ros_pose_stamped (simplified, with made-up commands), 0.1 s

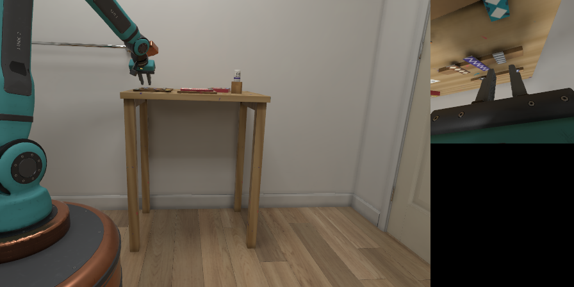R 806 16 841, 66 19 -73, -28 96 0, 25. Camera -444 -681 869, 94 25 -23, 26 -96 3
pose: {position: {x: 0.8056, y: 0.0158, z: 0.8412}, orientation: {x: -0.133, y: 0.920, z: 0.052, w: 0.365}}
gripper: {position: 0.0249}

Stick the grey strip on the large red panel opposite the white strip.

pose: {position: {x: 0.8074, y: 0.0168, z: 0.8238}, orientation: {x: -0.137, y: 0.920, z: 0.054, w: 0.364}}
